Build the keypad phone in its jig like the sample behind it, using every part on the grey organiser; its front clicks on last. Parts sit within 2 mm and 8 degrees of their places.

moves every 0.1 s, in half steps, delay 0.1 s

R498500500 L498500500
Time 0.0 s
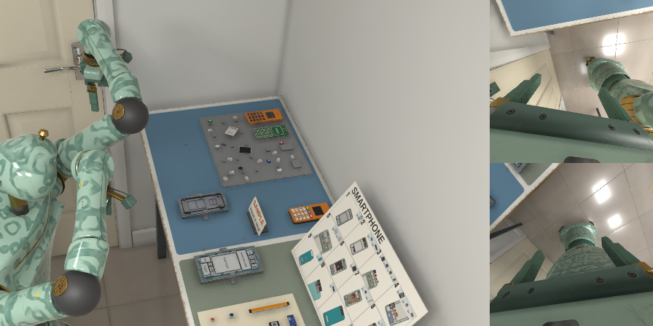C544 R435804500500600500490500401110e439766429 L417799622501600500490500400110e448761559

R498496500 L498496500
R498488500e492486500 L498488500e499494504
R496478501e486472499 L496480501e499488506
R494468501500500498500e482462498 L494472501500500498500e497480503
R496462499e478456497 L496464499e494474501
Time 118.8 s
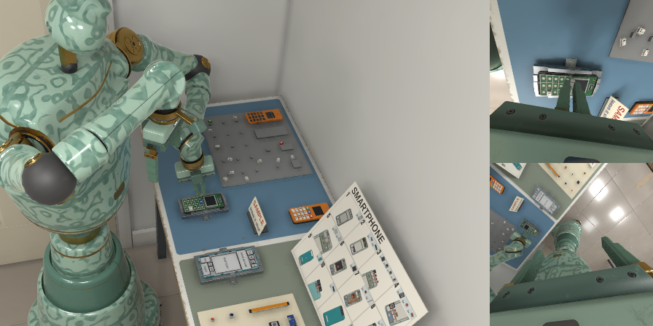C544 R475742500500600500469500405110e431703445 L492857583519598499596481520007e484793654

L489502493
L495500497
L496500499
L498506500
L500510500
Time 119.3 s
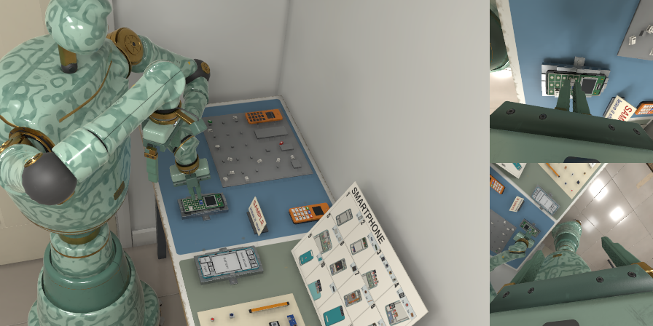C544 R475742500500600500469500405110e431703445 L490858581519598499596481520007e484795653

L500508500
L498506500
hold
hold
hold
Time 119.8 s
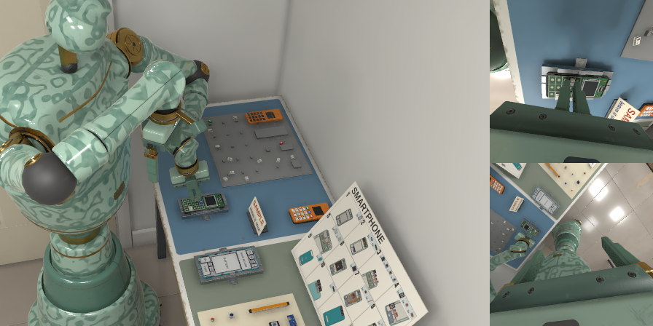C544 R475742500500600500469500405110e431703445 L490859581519598499596481520007e484795653

L498500500
L498500500499498504500
L498500500498496508500
L498500500496496516500
L500500500494496519500
L500500498494496515500
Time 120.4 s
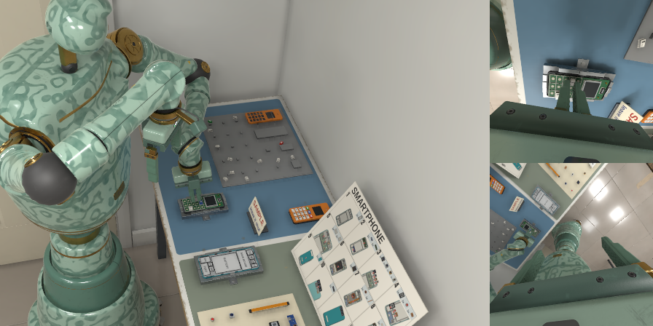C544 R475742500500600500469500405110e431703445 L490859581507600496597494524007e484793654

L500500498498496510500
hold
L498500498
hold
L498500500500502500505
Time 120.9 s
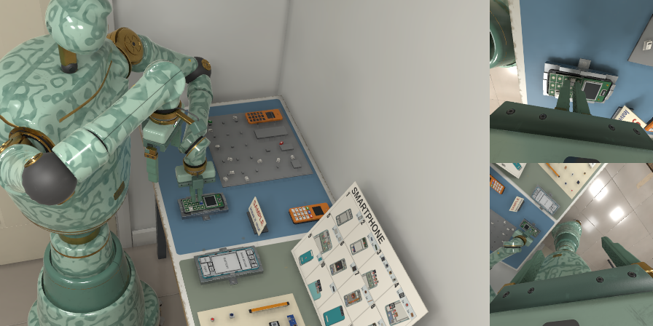C544 R475742500500600500469500405110e431703445 L490860581504600496597497525007e485793654

hold
hold
hold
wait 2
L500492500
L500484500500498500500
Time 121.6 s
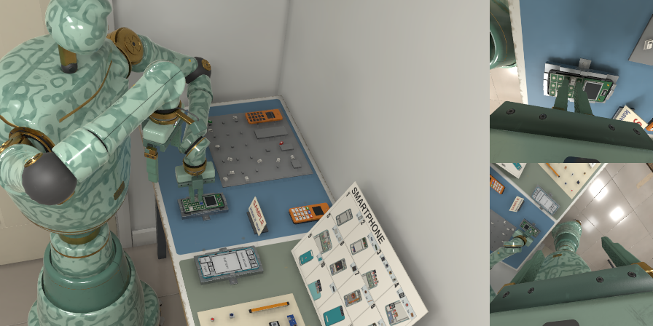C544 R475742500500600500469500405110e431703445 L490859581504600496597497524012e485792654

L502476509500488498500
L504472519502474498500
L507478532504456499500
L510488547509436498510
L511496560512420501500
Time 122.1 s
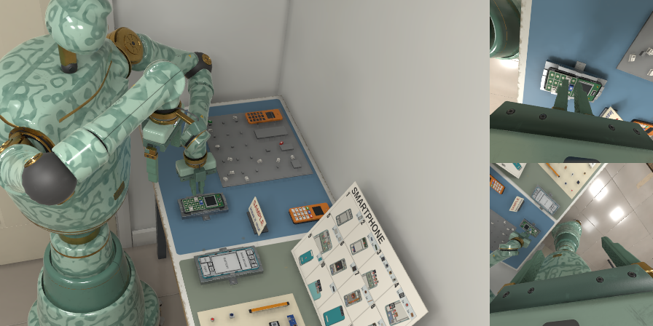C544 R475742500500600500469500405110e431703445 L492853588506600502583494555017e485788658

L511500568512408503500
L510500572512404503500
L509498570513404505500
L509498570511402507500
L509500568508402508500
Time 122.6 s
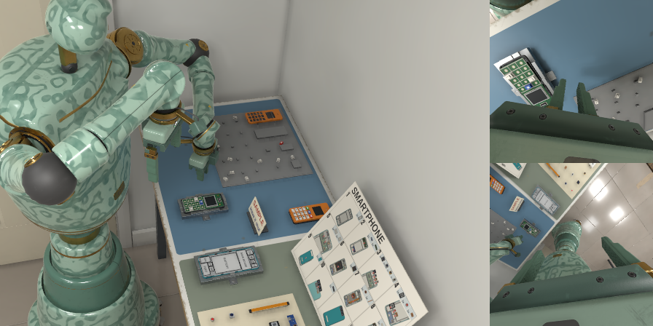C544 R475742500500600500469500405110e431703445 L494853605496599514517487598022e481780667

L507500567508402512500
L508498565506404512500
L508498563503404513500
L508498563501404513500
L510498562497404512500
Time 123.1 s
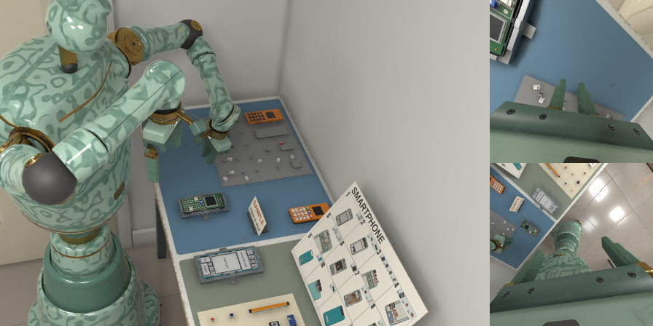C544 R475742500500600500469500405110e431703444 L497853623474596504433479571022e474769677

L511498558495404511500
L513498558493404511500
L515498559490404508500
L518498557488408506500
L518500557489410504500
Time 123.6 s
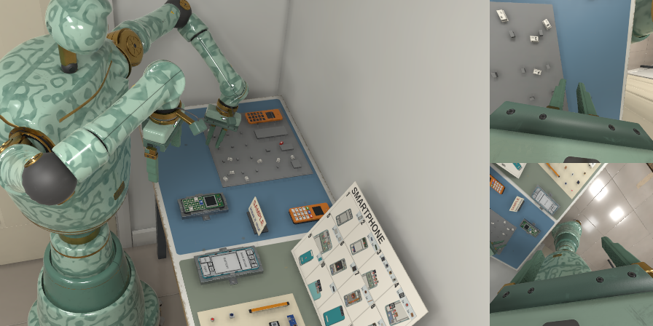C544 R475742500500600500469500405110e431703444 L501853639476593471405472490022e465755685

L515508549491424502500
L514514538494442501500
L509514525494462501500
L505512513496478499500
L503508507498490500500
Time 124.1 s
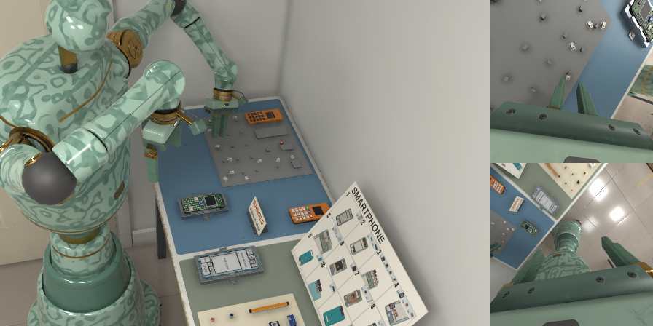C544 R475742500500600500469500405110e431703444 L505856650495589456426467442022e462751686

L500506502500496500500
hold
hold
hold
hold
hold
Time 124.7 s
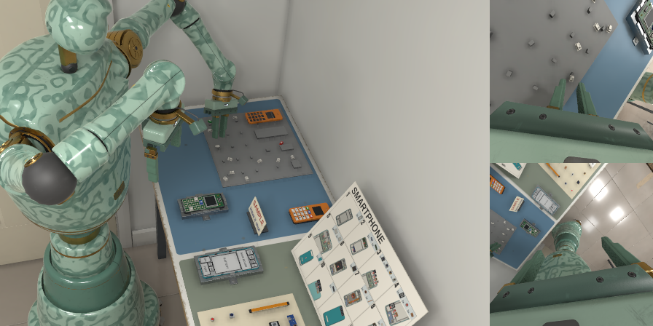C544 R475742500500600500469500405110e431703445 L505857650497589455427467440022e462752686

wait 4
L499508496500504500490
L498516491502508500500
L498520489502510498500
L498520489502510498500
L498516491
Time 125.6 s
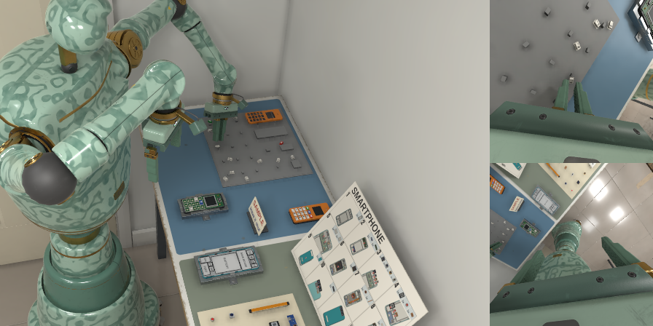C544 R475742500500600500469500405110e431703445 L505860649495590457424468444012e464756685

L499510494500502500500
L499506496
L498504498
hold
L500500500
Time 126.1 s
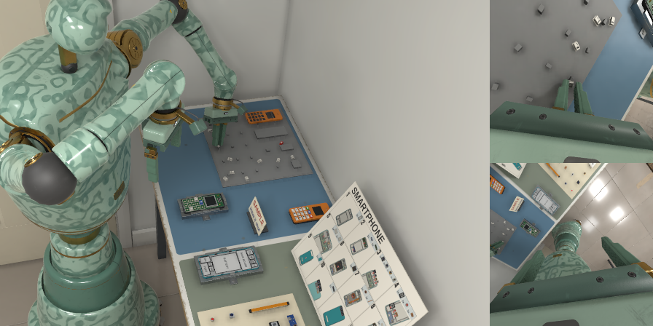C544 R475742500500600500469500405110e431703445 L505863647494590457423468445012e464757685

L500500500500500500495
hold
hold
hold
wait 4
L500492500
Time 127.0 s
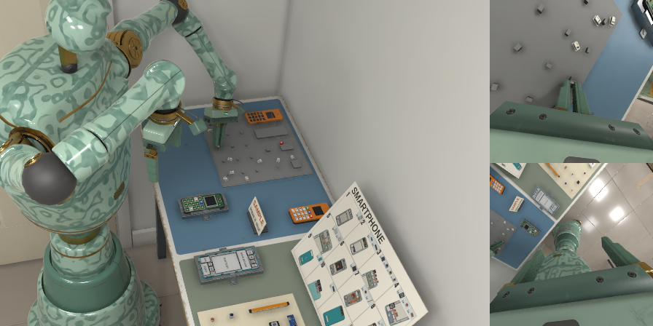C544 R475742500500600500469500405110e431703445 L505863647494590457423468445007e464757685

L498484498
L497478485502502500500
L495470470504506501500
L492464447508510502500
L489462422510514502500
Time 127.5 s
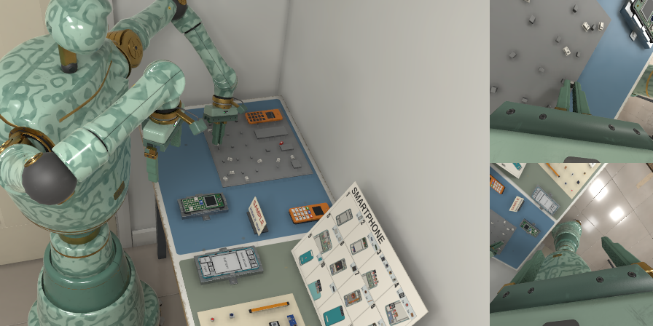C544 R475742500500600500469500405110e431703445 L503855638490592462420470448007e464754685

L486476400514520503500
L483492385515522506500
L484498383516522504500
L484500383516522502500e556574451
L484500383516520502500
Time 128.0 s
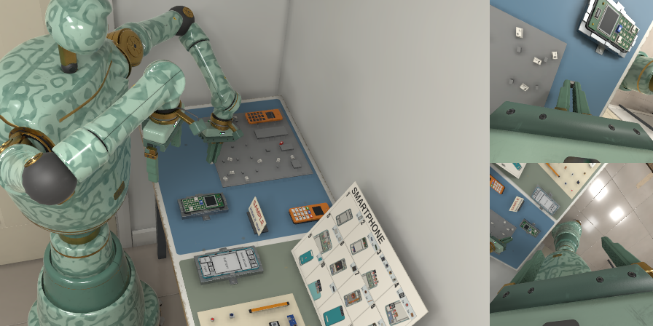C544 R475742500500600500469500405110e431703445 L498853607481596479411474462007e473769678

L484500381518520502500
L483500385518522500500
L484500390516522500500
L486498409513518499500
L489500430511512498500
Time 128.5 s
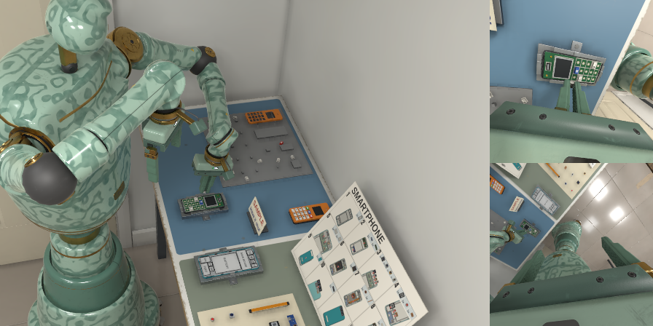C544 R475742500500600500469500405110e431703445 L495853578479598497405479476007e491786652

L494504454506508499500
L496508474502504500500
L496508489500502500500
L499506496500502500500
hold
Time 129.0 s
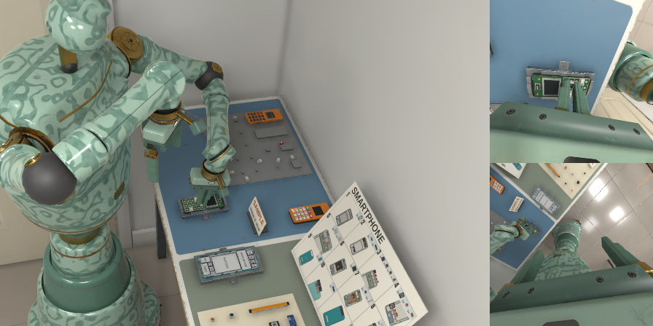C544 R475742500500600500469500405110e431703445 L494855573479598500404480479007e495789643

hold
hold
hold
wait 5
L487502501
L479504501
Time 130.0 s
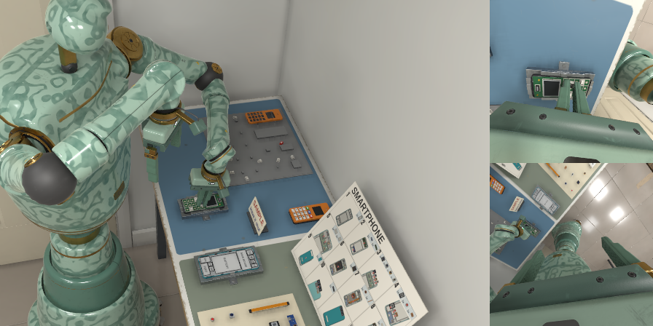C544 R475742500500600500469500405110e431703445 L493855573479598500404480479007e494789643

L479506501
L483506502500498500500
L489504502
L496502501
L498506500
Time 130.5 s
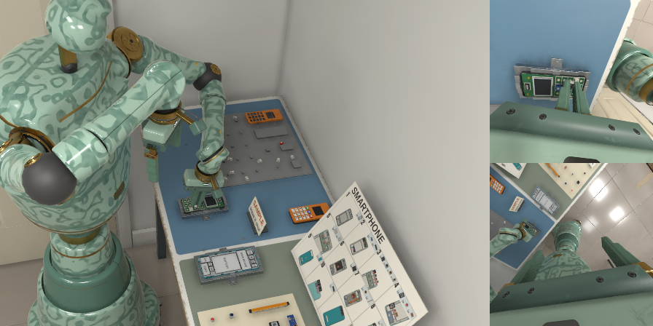C544 R475742500500600500469500405110e431703445 L489857573479598500404480478007e493790644

L498510500
L498508500
L500506500
L500504500
hold
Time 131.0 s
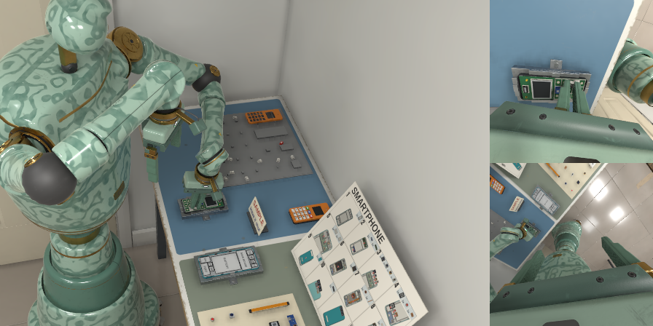C544 R475742500500600500469500405110e431703445 L489859573479598500404480478007e493792644

hold
L502500502
L502500502501500496500
L502500500502498490500
L500500500504496484500
L498500500504494481500
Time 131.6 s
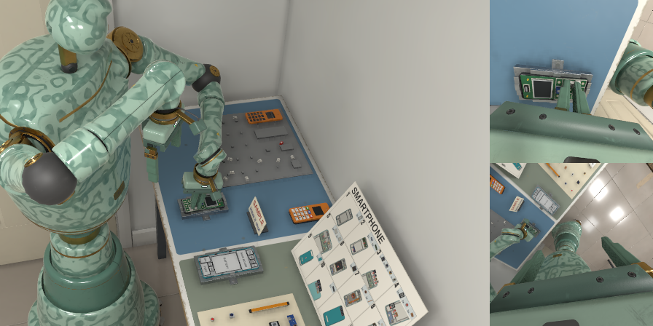C544 R475742500500600500469500405110e431703445 L490859574486599502404487477007e492792644

L498500500506496485500
L498500502504498491500
hold
L500498502
L500498502
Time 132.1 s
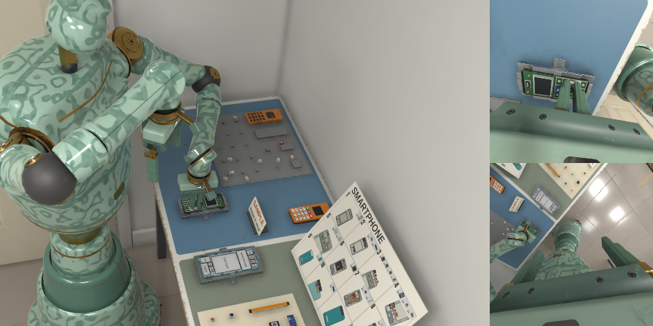C544 R475742500500600500469500405110e431703445 L490859574494600504403495474007e493792643

L500500502500500500505
hold
hold
hold
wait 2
L498492500
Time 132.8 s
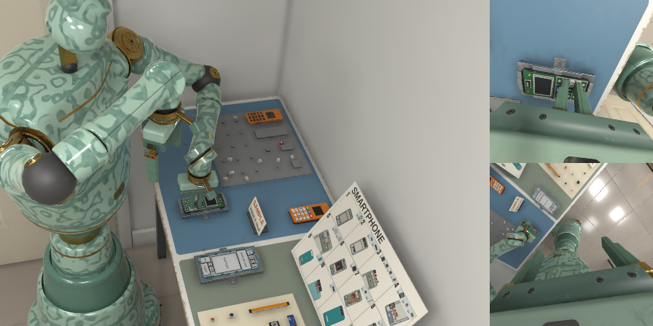C544 R475742500500600500469500405110e431703445 L490859574494600504404495474012e492792643

L500484500500498500500
L506476510502490500500
L515472524506480501500
L529478542510464502500
L540490558513448505510
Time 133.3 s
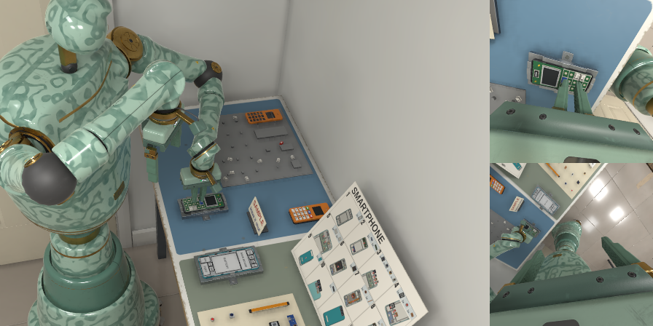C544 R475742500500600500469500405110e431703445 L494854581491599508411496454013e494787646

L548496575514434509500
L554498584516424512500
L558498587515422514500
L556498585515422516500
L555498582512422519500
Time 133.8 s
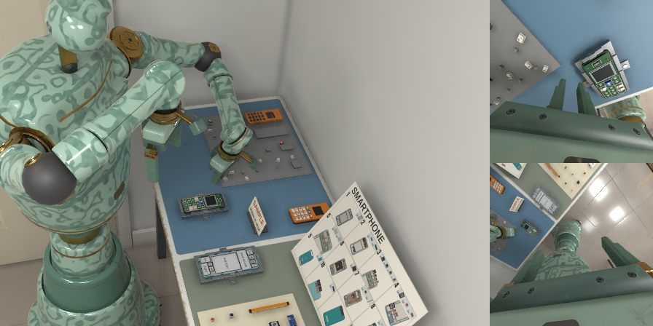C544 R475742500500600500469500405110e431703444 L510853604470595509466498406022e492778658

L554500578508426518500
L545510564505438515500
L534518549502452511500
L521518532501468506500
L512514517501482504500
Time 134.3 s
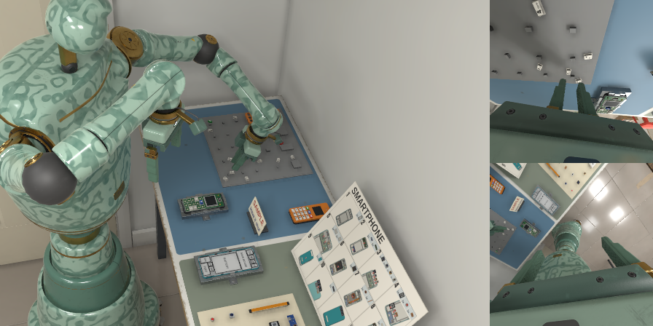C544 R475742500500600500469500405110e431703444 L520856617458590493513499401022e490776661

L506510508502492502500
L503506505
hold
hold
hold
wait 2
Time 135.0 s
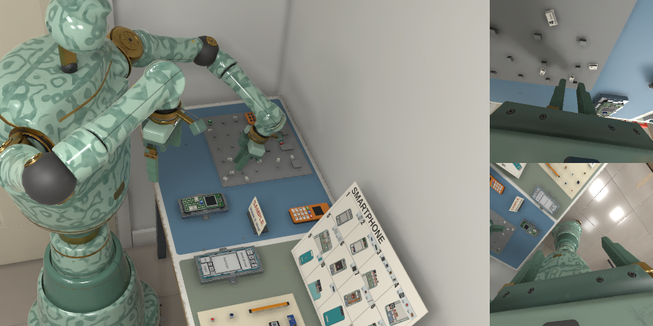C544 R475742500500600500469500405110e431703445 L520858618458590493515500401022e490777660

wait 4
L494508499500500500490
L490516498
L490520498
L490520498498502500500
L492516498
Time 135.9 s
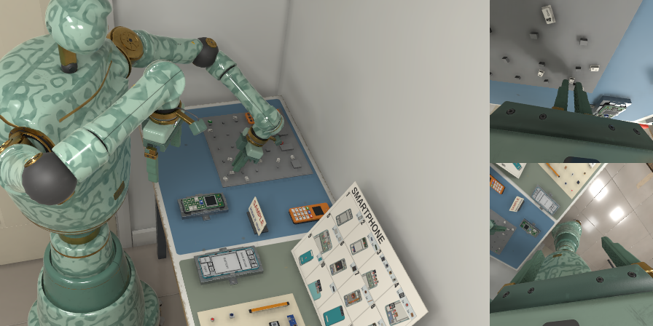C544 R475742500500600500469500405110e431703445 L518862618457590493515499401012e490779659

L494512501
L496506499
L496504499
hold
hold
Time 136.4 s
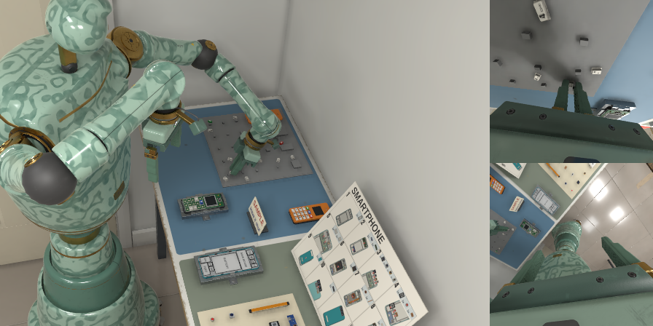C544 R475742500500600500469500405110e431703445 L517864618457590493514499401012e489780659

L500498500500500500495
hold
hold
hold
hold
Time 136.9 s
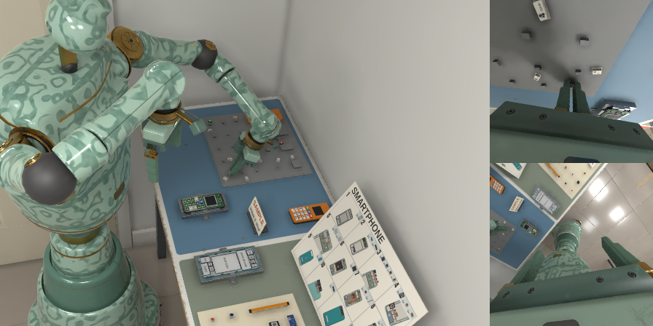C544 R475742500500600500469500405110e431703445 L517864617457590493514499401007e489780659

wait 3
L500492502
L498486500
L494478490500508498500
L490470479499520496500
L482462461495538493500
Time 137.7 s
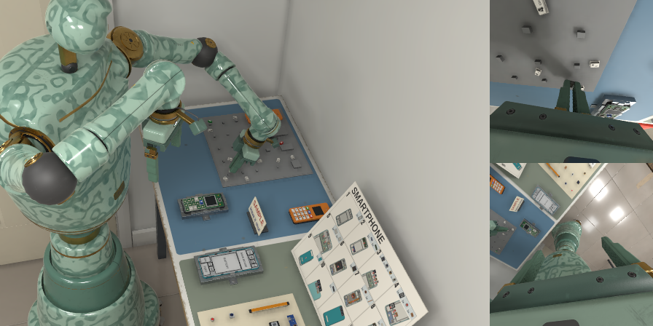C544 R475742500500600500469500405110e431703445 L516859615459591496507498400007e490778660

L474462445492554492500
L467472429490566491500
L463484420487576493500
L462492417485580494500
L460498415482580496500
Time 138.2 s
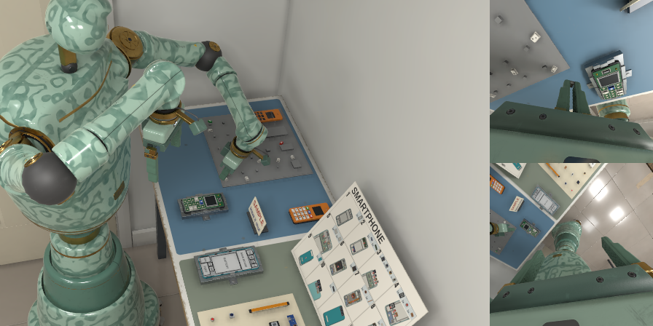C544 R475742500500600500469500405110e431703445 L507853596468594510444490417007e494780653

L462500415482578498500
L464500418484574500500
L467500431487562503500
L473500449489548502500
L483504467491532502500
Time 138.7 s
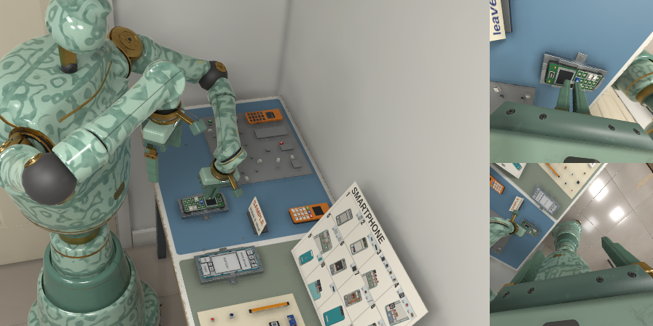C544 R475742500500600500469500405110e431703445 L498853576476596514407481469007e498787638

L490508481496518501500
L496508491498508500500
L499504496
L498502498500500502500
hold
